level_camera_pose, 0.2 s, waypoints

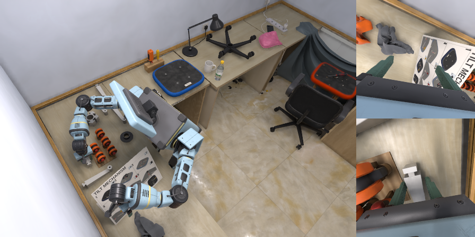R -533 1550 756, 1 100 0, -82 1 -58, 49. L -199 1281 364, 0 100 0, -73 0 68, 110. Base. Camera 2333, 6 80 60, 100 -7 0
R367887439501600500418501442049 L450820341500600500427500568110 B500500500

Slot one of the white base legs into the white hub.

R367889439
